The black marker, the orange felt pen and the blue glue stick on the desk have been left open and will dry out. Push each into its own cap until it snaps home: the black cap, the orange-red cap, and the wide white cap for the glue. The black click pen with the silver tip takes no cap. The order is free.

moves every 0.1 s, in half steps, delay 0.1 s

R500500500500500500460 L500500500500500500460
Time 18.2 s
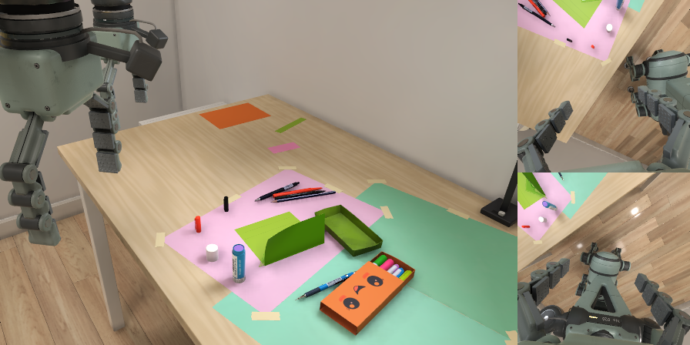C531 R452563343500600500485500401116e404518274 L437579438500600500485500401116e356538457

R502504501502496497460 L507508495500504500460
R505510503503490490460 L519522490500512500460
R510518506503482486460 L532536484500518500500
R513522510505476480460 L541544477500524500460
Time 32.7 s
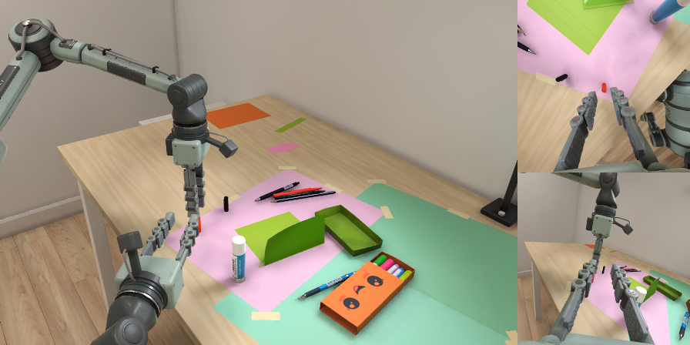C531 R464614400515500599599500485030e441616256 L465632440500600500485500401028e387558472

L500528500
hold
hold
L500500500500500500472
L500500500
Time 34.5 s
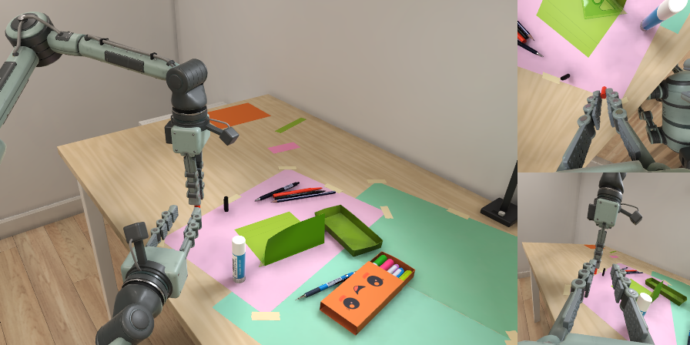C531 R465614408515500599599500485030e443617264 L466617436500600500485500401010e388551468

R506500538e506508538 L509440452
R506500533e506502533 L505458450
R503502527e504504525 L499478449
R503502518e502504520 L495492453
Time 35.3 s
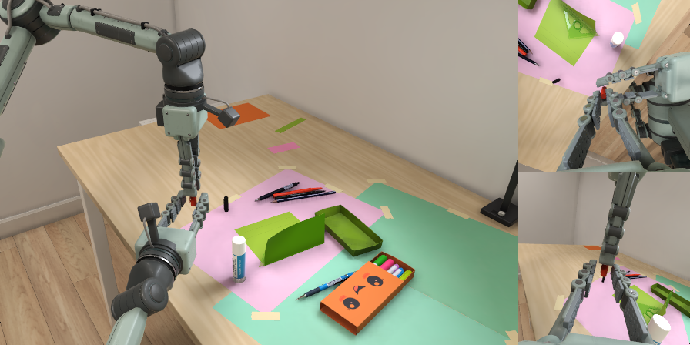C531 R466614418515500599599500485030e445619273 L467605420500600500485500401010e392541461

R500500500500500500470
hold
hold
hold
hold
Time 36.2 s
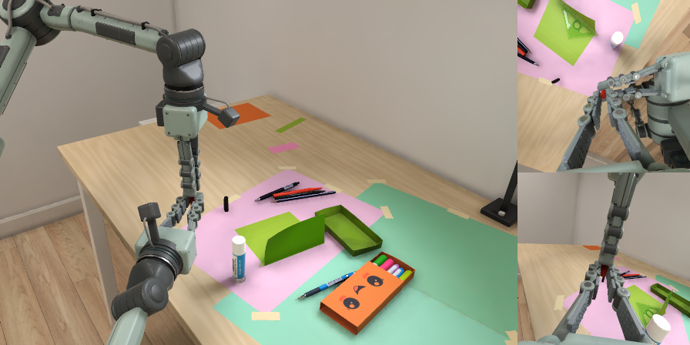C531 R466614418515500599599500485011e444619273 L466605420500600500485500401010e392541461

hold
hold
hold
L501496503
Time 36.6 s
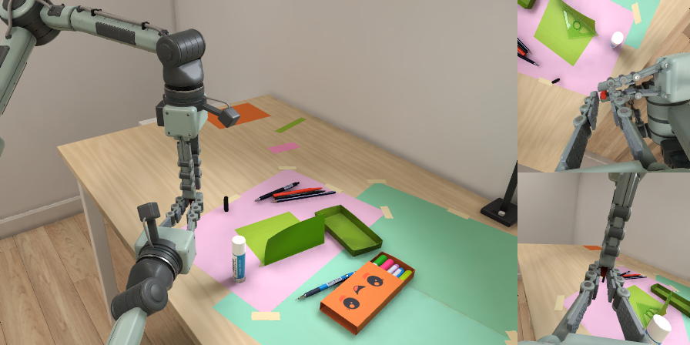C531 R466614418515500599599500485011e445619273 L466605420500600500485500401021e392541461

L507472508
L517454519500498500479
L534470542
L550502565500496500500
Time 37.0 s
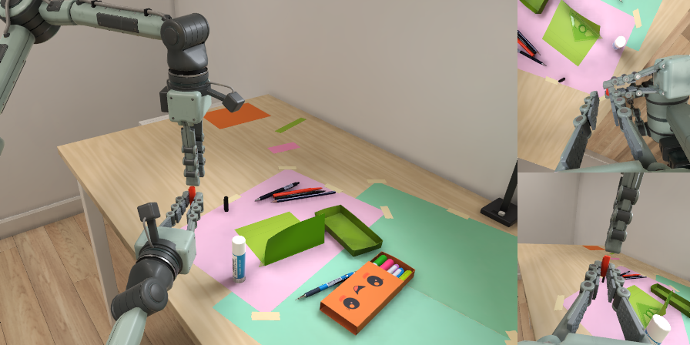C531 R466613418515500599599500485011e445619273 L470598425500600500485500401021e393540460

L560526573499488497500
L562536570499482495500e526514503
L561538567499480495500
L559540566499478495500
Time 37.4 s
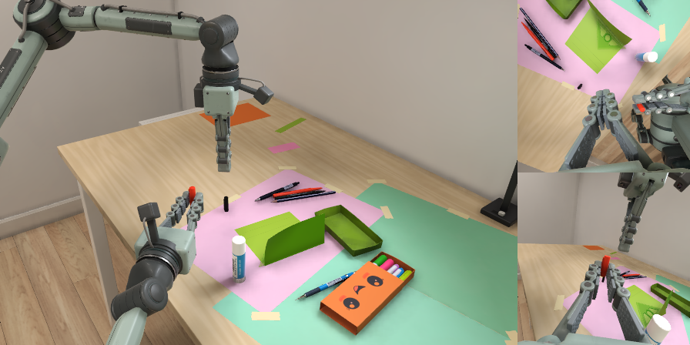C531 R466614418515500599599500485011e444619273 L484605440502600498497498400000e400544461

L559542566499476495500
L559542566499476493500
L561542567499478493500
L561542567499478495500
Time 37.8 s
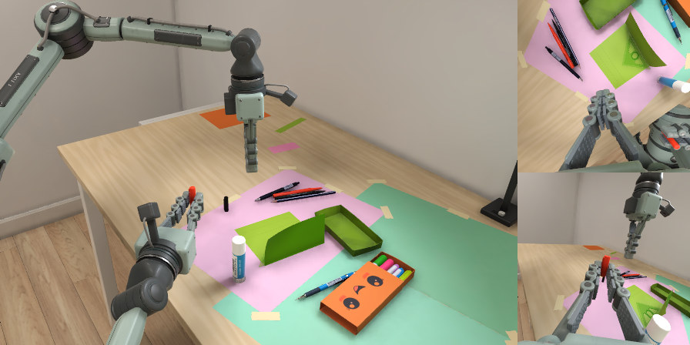C531 R466614418515500599599500485011e445619273 L496614455506600497514496401000e408548461

L559542566499476495500
L560544564499476495500
L561548558499480495500
L563552552500484496500
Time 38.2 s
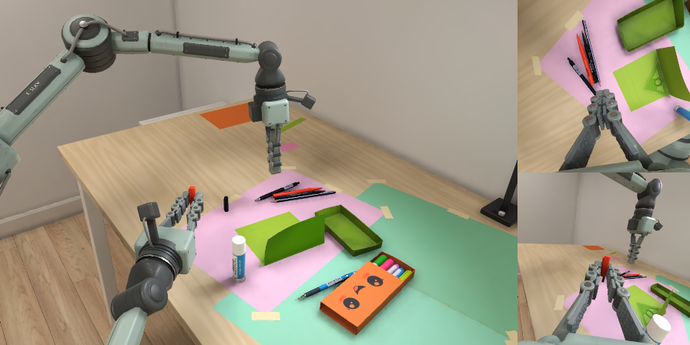C531 R466614418515500599599500485011e445619273 L509623469509600496530493405000e420555458

L553552537
L543548522502496497500
L527530509
L512512502
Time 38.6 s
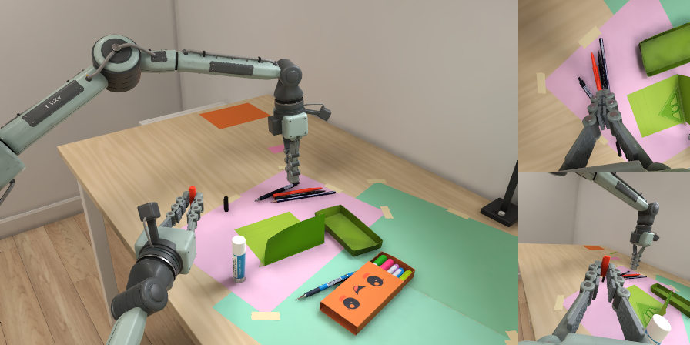C531 R466614418515500599599500485011e445619273 L518633474510599496534493406000e431562454

hold
hold
hold
L519508506500504500500
L535518511500506500500
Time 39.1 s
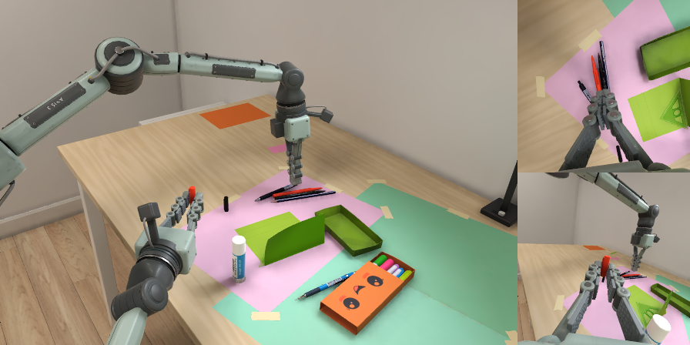C531 R466614418515500599599500485011e445619273 L519633475511599497534493406000e433563453

L533528510500504500500
R500500500 L519528506500504500500
L510522503
L503516502
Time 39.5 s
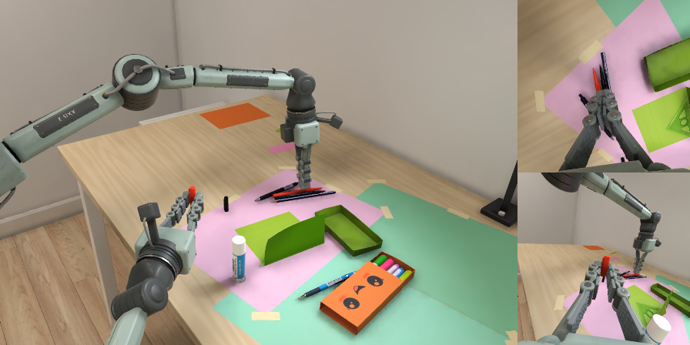C531 R466614418515500599599500485011e445619273 L525639476510599496530493405000e440570449

L500508509504500500500
L495504518508500502500
L493506524508500502500
L493504524508500502500
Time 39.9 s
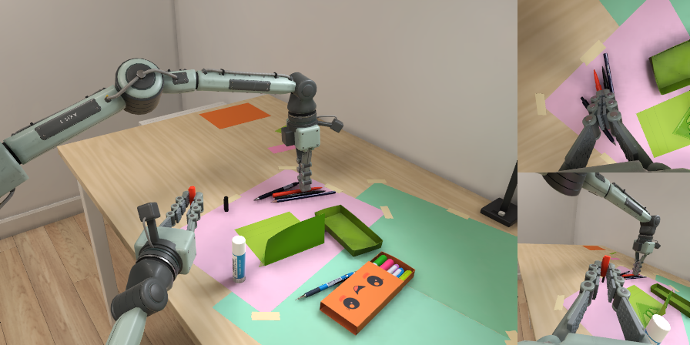C531 R466614418515500599599500485011e445619273 L525640479509600500530497405000e440570449

L492504523
L494504519
L497504514
L498502508
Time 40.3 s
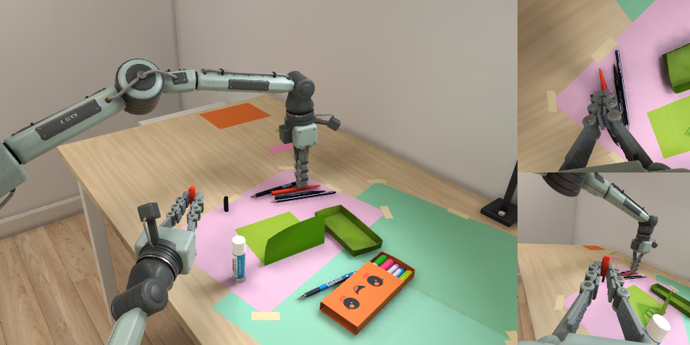C531 R466614418515500599599500485011e445619273 L523640483508600502530499405000e440571449

L500500504
L499496502
L502494492
L502492488500500500517
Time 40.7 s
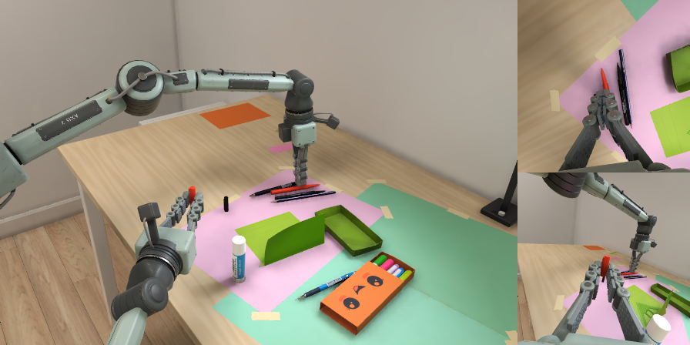C531 R466614418515500599599500485011e445619273 L523639484508600502530500405000e440570449

L503494490
hold
hold
hold
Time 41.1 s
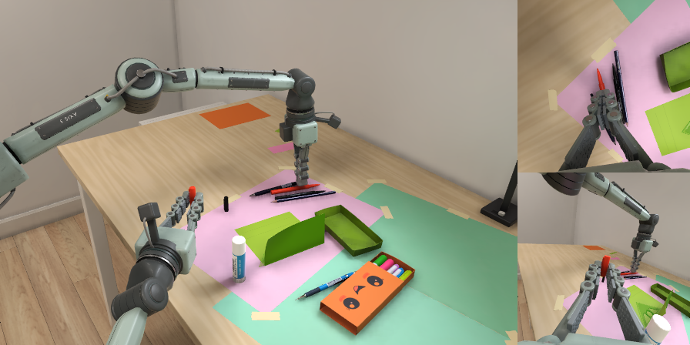C531 R466614418515500599599500485011e445619273 L524639482508600502530500405000e440570449

hold
hold
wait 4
L499502502
L499510502
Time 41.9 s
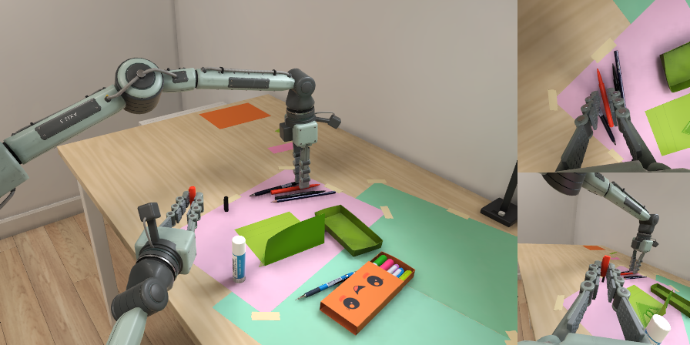C531 R466614418515500599599500485011e445619273 L524639482508600502530500405017e440570449

L500518500
L500518500
L499514502
hold
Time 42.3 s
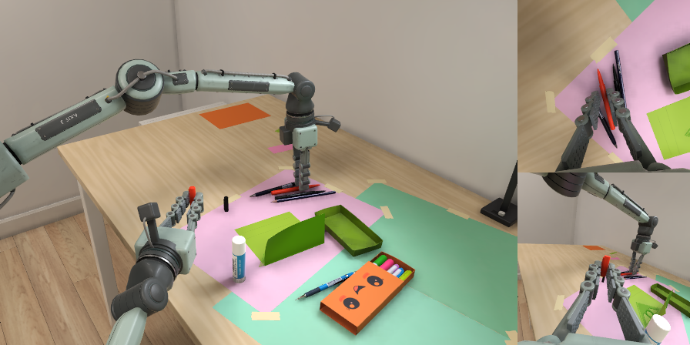C531 R466614418515500599599500485011e445619273 L524642482508600502530500405017e440571450

L500502500
L500502500500500500483
hold
hold
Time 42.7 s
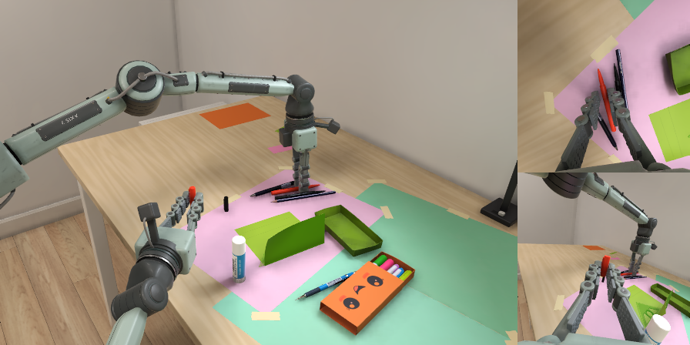C531 R466614418515500599599500485011e445619273 L524642482508600502530500405017e440571450

hold
hold
hold
hold
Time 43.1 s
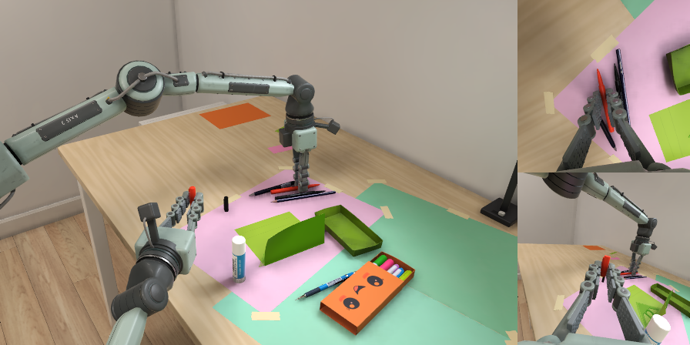C531 R466614418515500599599500485011e445619273 L524642482508600502530500405010e440571450

hold
R500500500501500507500 L491464495e487468499
R500500500503500515500 L478430490e466446511
R498498499503500523500 L451422477500506500500e429438536
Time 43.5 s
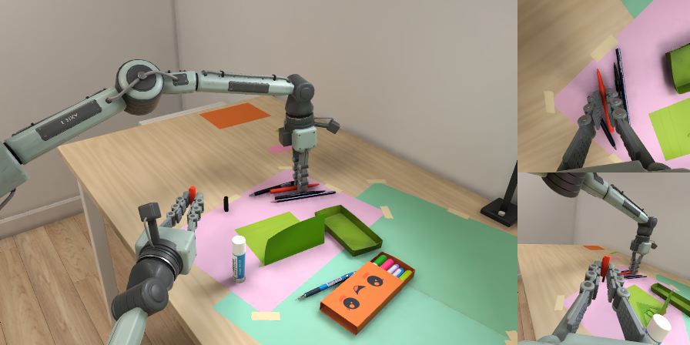C531 R466614418515500599599504485011e444619273 L522637482508600502530500405010e437565451

R500500500504500530500 L426444465500512500500
R500500500506500533500 L413462455499514502500
R500498500505500535500 L407470449499516502500
R500500500505500535500 L404476450499516502500
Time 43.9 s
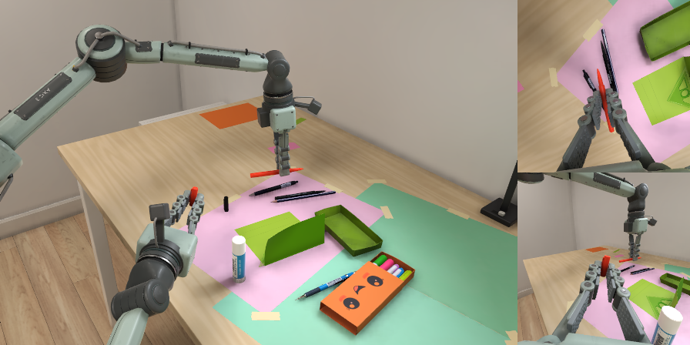C531 R466614417515500599595527486011e444620273 L506625474510599502522500402010e413556463

R500500500505500535500 L404478450498516503500e407502539
R500500500505500535500 L404478450500516504500e416506530
R500500500505500535500 L404478450500516504500e416510526
R500500500505500535500 L404476450498518503500e420508519
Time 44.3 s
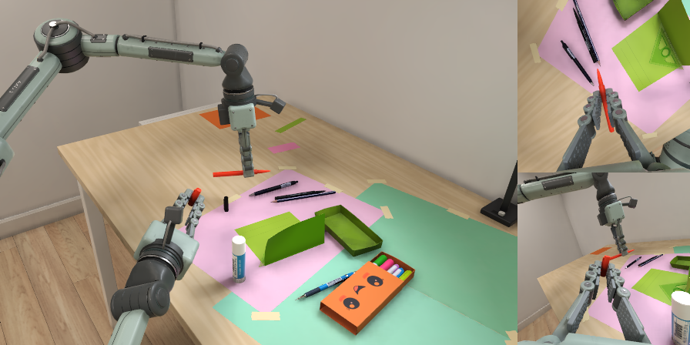C531 R466613418515500599584552488011e444621273 L486620462510599501510500400010e392558471

R500500500505500535500 L404476450500518504500e422498508
R500500500505500535500 L403476452500516504500e422498504
R500500500505500535500 L403476452500516504500e425496499
R500500500505502535500 L406476451498516503500e425486490
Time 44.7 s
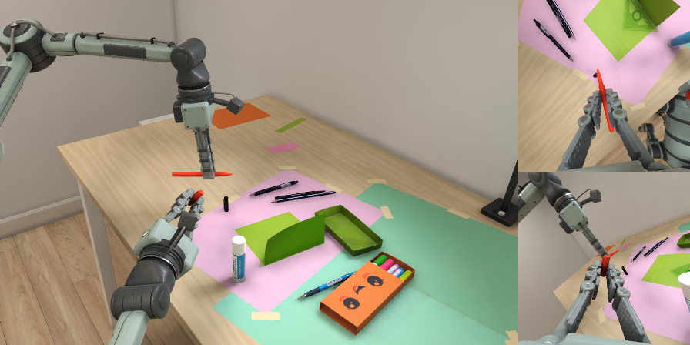C531 R466614418514500599567573490011e443624274 L465615451510599500497500400010e374558472

R500500500505502535500 L410478444498514503500
R500500500506500533500 L425482430498512503500
R503502499506500533500 L445486415500510504500
R503500499505500535500 L472492412
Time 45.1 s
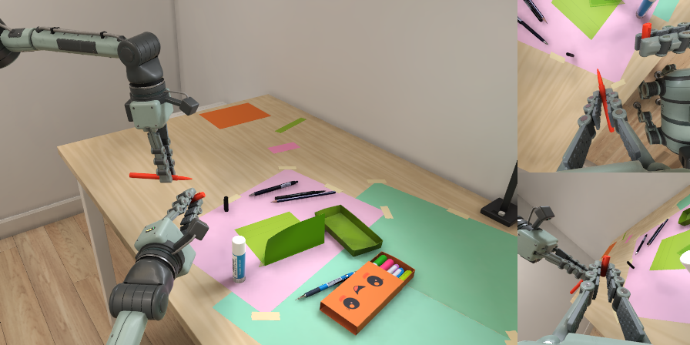C531 R466614418515500599546589493011e441629275 L448611437510600499486501401010e363555469

R500500500505500535500 L495498424
R500500500505500535500 L515500449497500501500
R500500500504500532500 L527500474
R500500500504500530500 L521500491
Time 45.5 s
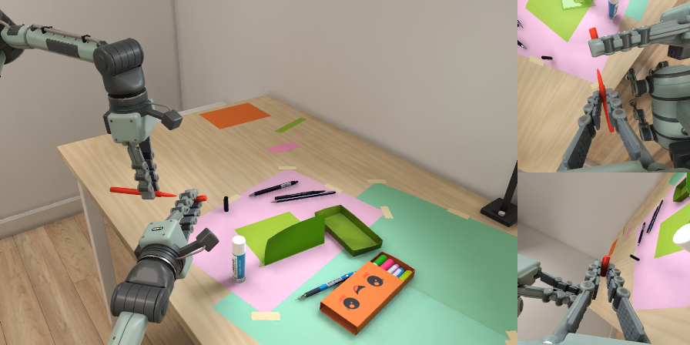C531 R466614417515500599520598497011e439634277 L447610423509600500485501401010e371552469

R499500502505500528500
R499500502504500521500
R500502500502500513500
R501500498
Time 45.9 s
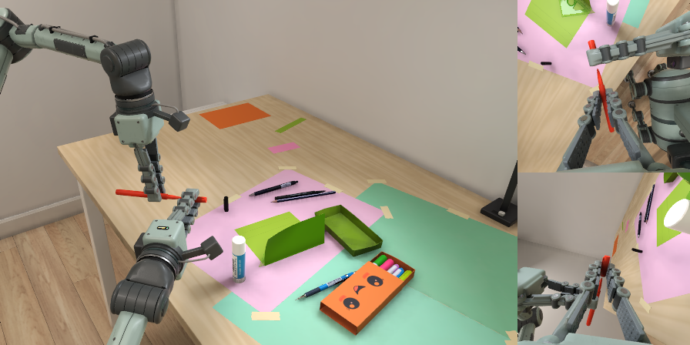C531 R466614418515500599502600500011e437637278 L449610423509600499485500401010e372552470

R500498500501500503500
hold
R500500500
hold
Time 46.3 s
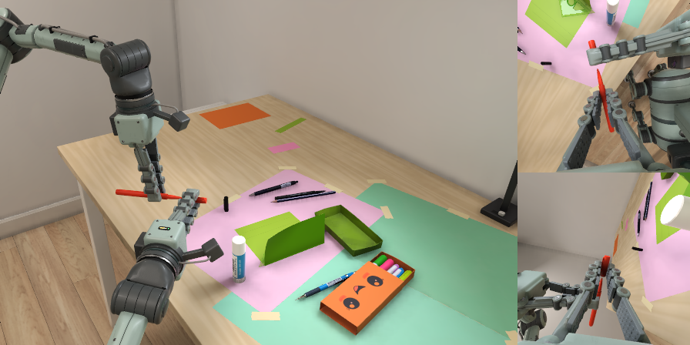C531 R466614418515500599500600500011e437638278 L449610423509600499485500401010e372552469

hold
L507500495
L516502493
L520502493
L521500496
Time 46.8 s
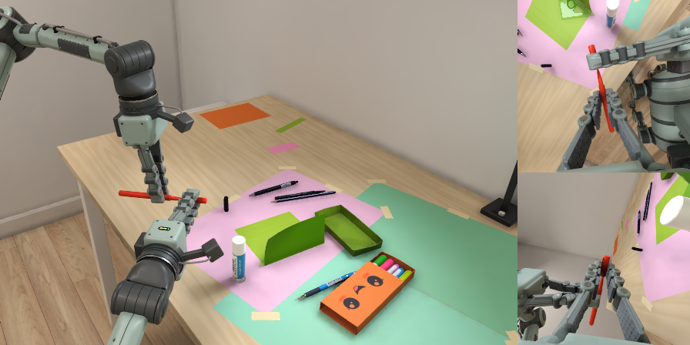C531 R466614418515500599500600500011e437638278 L452610422508600499485500401010e376551469

L524500498
L527500497
L528500495
L528500495
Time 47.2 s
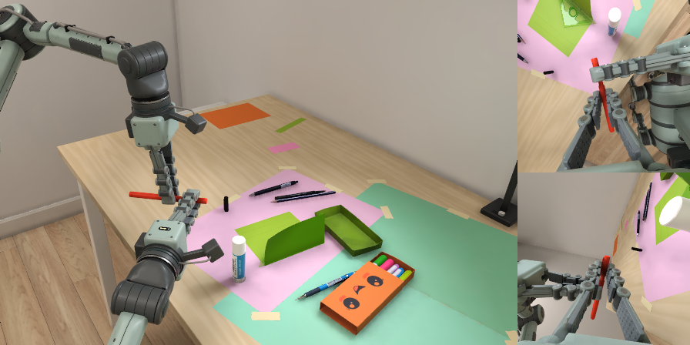C531 R466614418515500599500600500011e437638278 L458610421508600499485500401010e381550468

L528500495
L530500496
L524500498
hold
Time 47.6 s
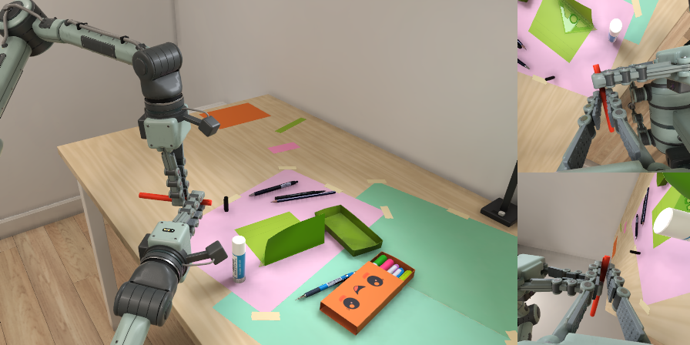C531 R469614417517500599500600500011e436638278 L461611420506600499485500401010e386548466

hold
L502498501
L492498502e481506505
L484498504e475508507
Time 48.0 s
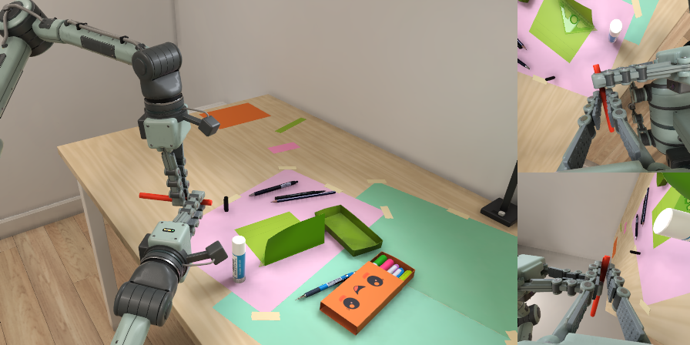C531 R468614417516500599500600500011e436638278 L460610420508600499485500401010e384548467

L482500503
L487502502
hold
hold
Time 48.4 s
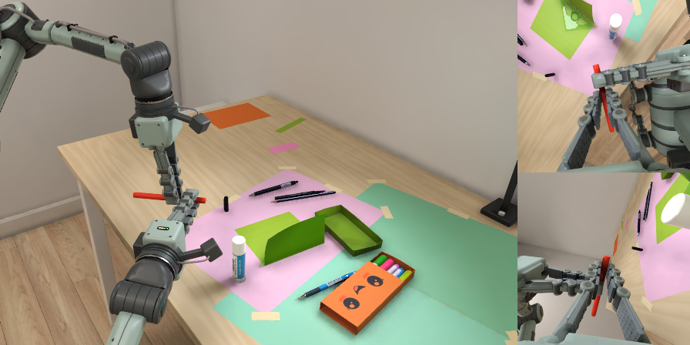C531 R466614418515500599500600500011e437638278 L458610421509600499486500401010e381549468

L501500498
R504500498500500500519 L503500499
R503500499 L503500499
hold
hold
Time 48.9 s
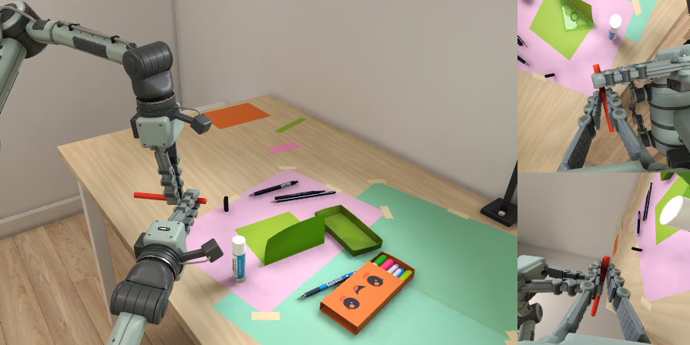C531 R466614418515500599500600500018e437638278 L458610421509600499485500401010e382549468

hold
hold
L501500505
L507500536
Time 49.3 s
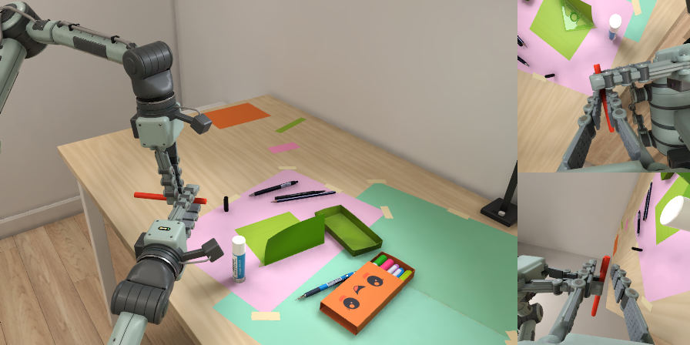C531 R466614418515500599500600500031e437638278 L458610421509600499485500401010e381549468

L519502568500498500500
R499500497499500495500 L541510577500494500500
R499500495499500486500 L566516570502488501500
R499500490497500477500 L583522561502482501500
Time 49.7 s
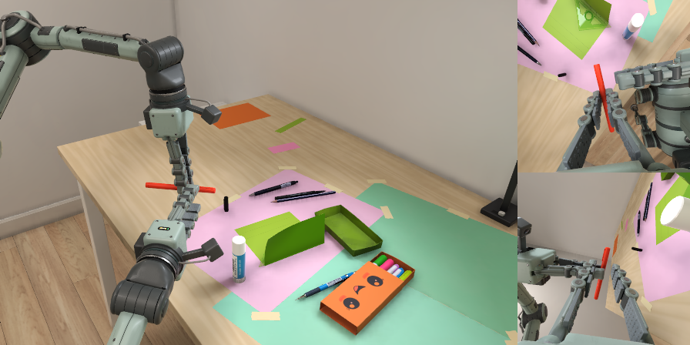C531 R466613417515500599503600499031e437637277 L465611434508600498488499401010e384554470

R498500487495500469500 L589526553501480498500e562486485
R498500487495500465500 L592526548502480497500
R498500487495500465500 L595524547502480497500
R498502487495500465500 L594524549501482498500
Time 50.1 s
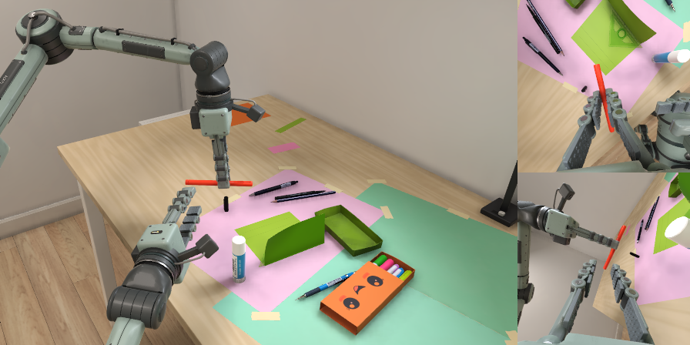C531 R466614414515500599527596496031e439632273 L484617446508600500503500400010e399551466

R499500486495500465500 L594524549501482498500
R496500486494500467500 L595524547502480497500
R496498486495500465500 L595526547500480496500
R498500487495500465500 L595526547500480496500
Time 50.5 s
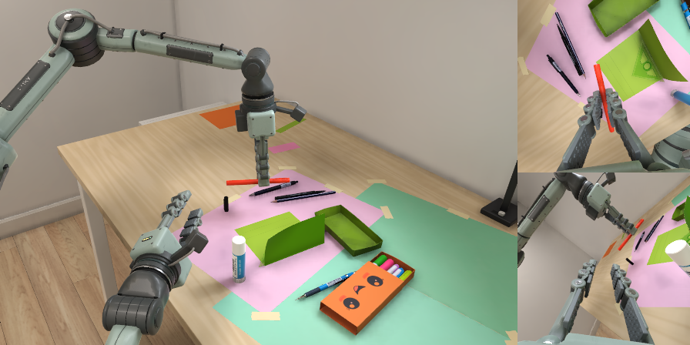C531 R465614412515500599551586492031e440628268 L504622457507600501517500401010e418552458

R498500487495498465500 L593530546502482497500
R498500487495498465500 L584548539501486498500
R499500486494500467500 L571564529501490498500
R498500487494500467500 L549564519502494497500
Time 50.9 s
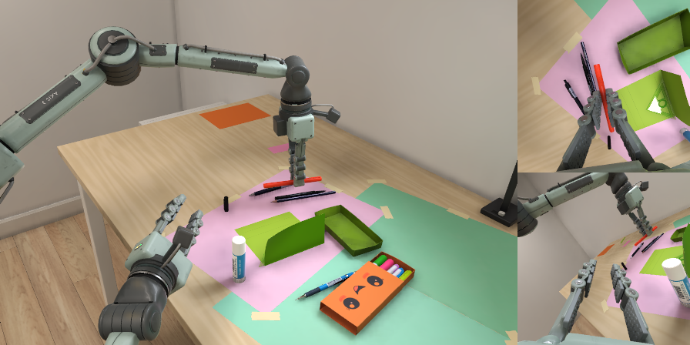C531 R465614408515500599572568489031e441623264 L523631466507600502529500404010e437562448

R498500487495500465500 L530554508
R496500486495500465500 L513538501
R496500486495500465500 L505526499
R498500487495500465500 L501514498
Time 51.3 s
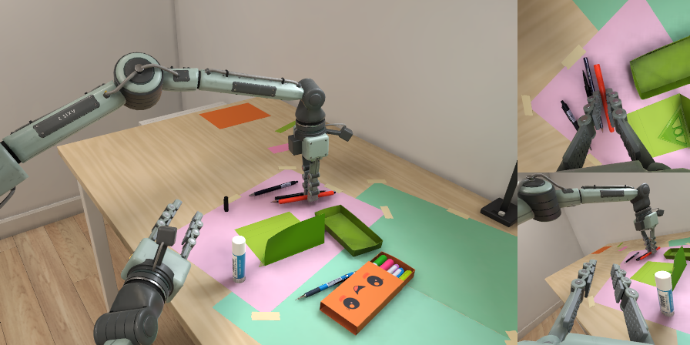C531 R464614405515500599588546487031e441621261 L528641468508600503530500405010e441567447

R498500487495500465500
R498500487495500465500
R498500487495500465500
R498500487495500469500
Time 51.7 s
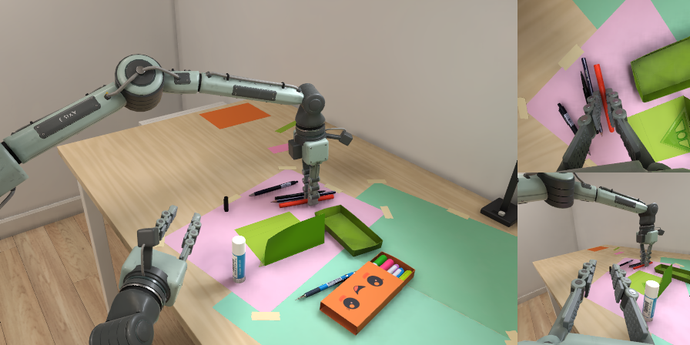C531 R464614403515500599597520485031e441619258 L528642468509600503530500405010e441568447

R500500488496500475500
R499500493498500480500
R499500495499500486500 L500500500500500500510
L500500500500500500504
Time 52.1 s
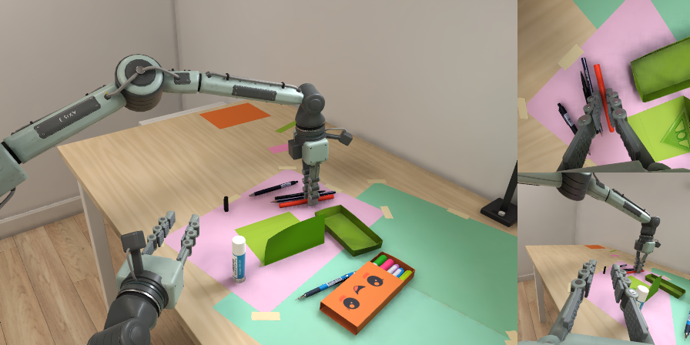C531 R464614401515500599599502485031e440618256 L528642468508600503530500405010e441568447

R500500500498500499500
R500500500
hold
hold
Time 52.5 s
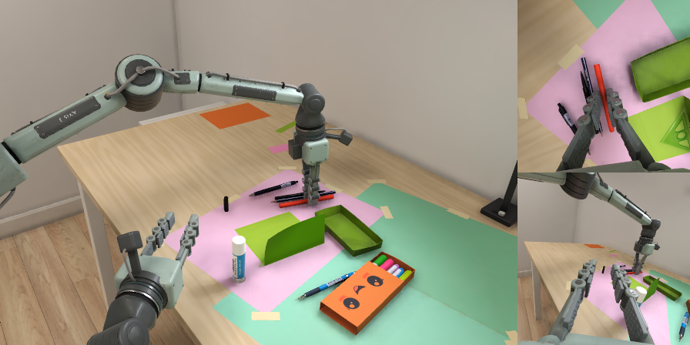C531 R463614400515500599599500485031e440617256 L528642468508600503530500405014e441568447

hold
hold
L494466499500500500514
L484432496
L462422490500506500500e456444516
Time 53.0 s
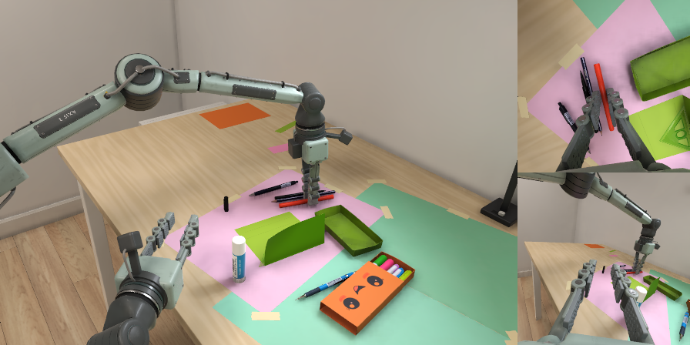C531 R464614400515500599599500485031e440617256 L527637468509600503530500405014e439564448

L436438487501512503500
L415460484499518506500
L402480483499526506500
L397494483498530508500
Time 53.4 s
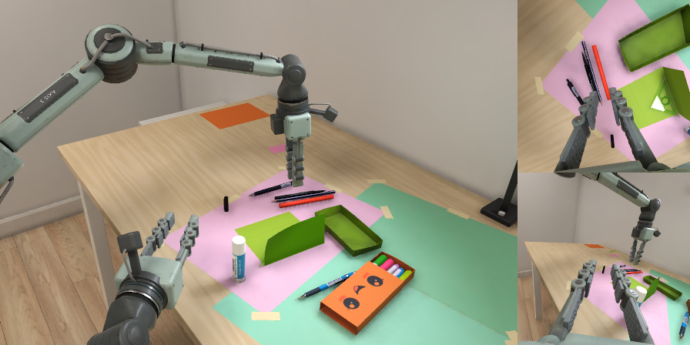C531 R464614400515500599599500485031e440617256 L512625465507600502520501402028e421554457

L397498483498530508500
L397500483500530509500e413514547
L400500482500530509500e419522541
L415498484498526508500e435526534
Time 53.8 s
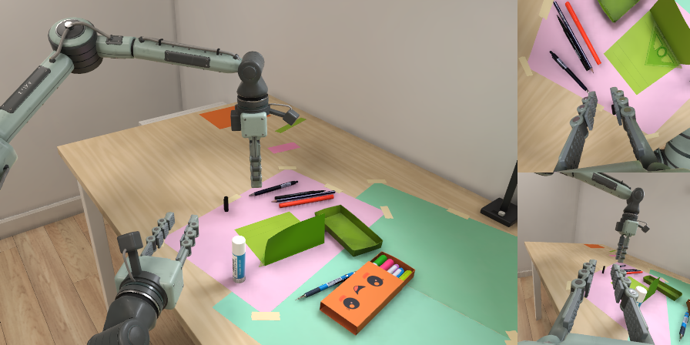C531 R463614400515500599599500485031e440617256 L490625461504600501497501400028e401557469

L436500487499520506500
L465500494500512504500
L484500500
L495502501
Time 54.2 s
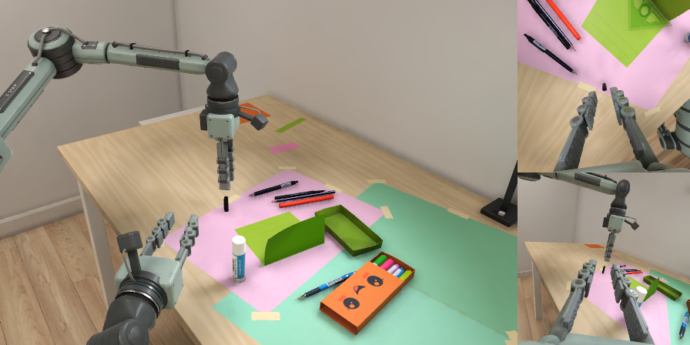C531 R464614400515500599599500485031e440617256 L479624459501600500485500401028e394561472

hold
hold
hold
L500522500
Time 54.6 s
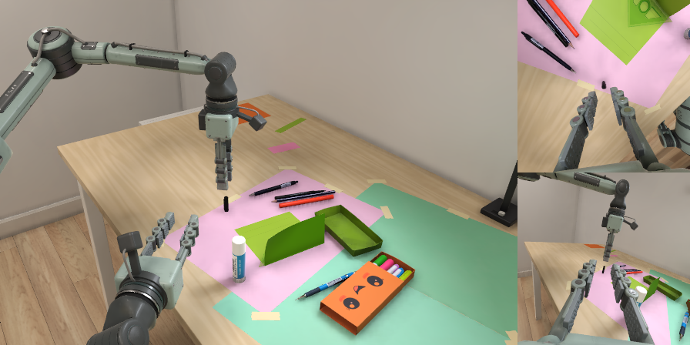C531 R464614400515500599599500485031e440617256 L478625459500600500485500401028e394561472

L498544499
L500554500
L500546500
L498528499
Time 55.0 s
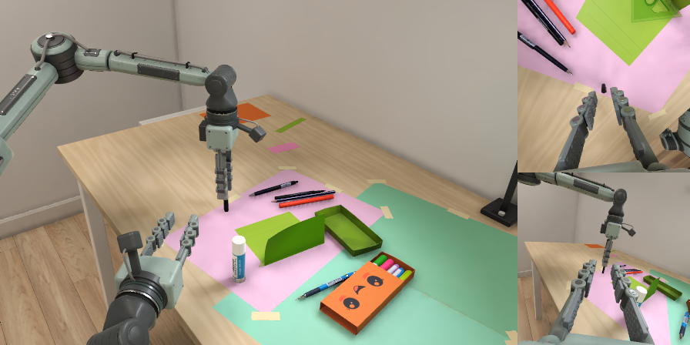C531 R463614400515500599599500485031e440617256 L478633459500600500485500401028e394565474

hold
hold
L503498499500500500472
hold
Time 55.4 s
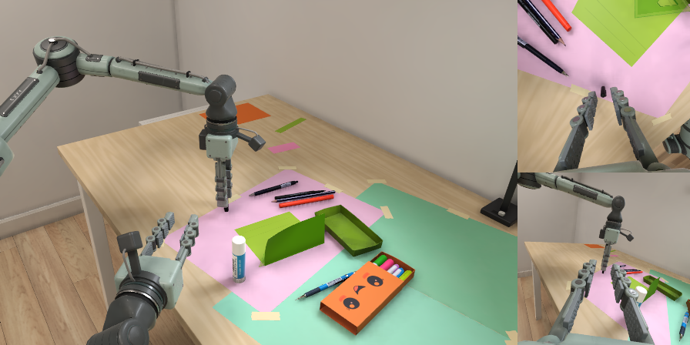C531 R464614400515500599599500485031e440617256 L478636458500600500485500401028e395566474

L500500500
hold
hold
hold
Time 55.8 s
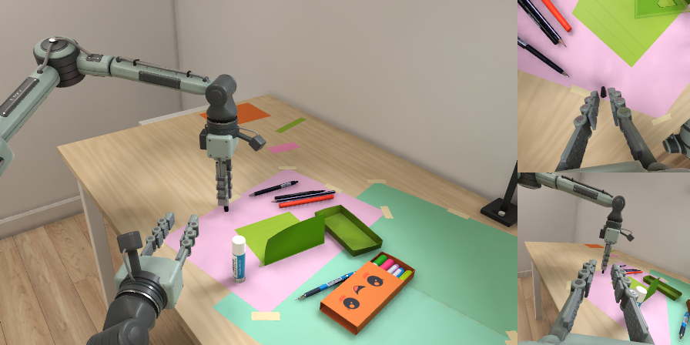C531 R464614400515500599599500485031e440617256 L478636458500600500485500401011e395566474

hold
hold
R499500502 L500494500
R502500508 L498466499
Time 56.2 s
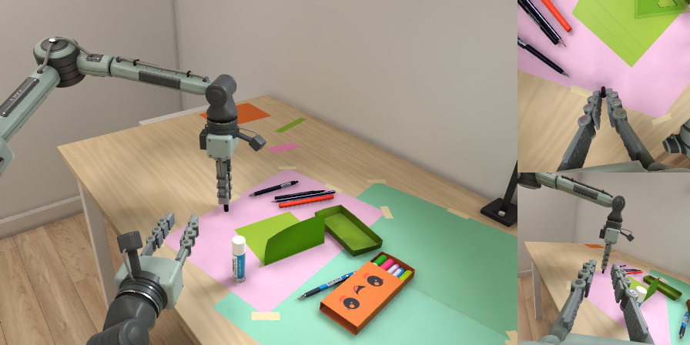C531 R463614400515500599599500485031e440617256 L478635458500600500485500401010e395566474

R503500515 L499436495
R503498523 L491424472e493458484
R505500528 L483428449
R505500531 L477436432
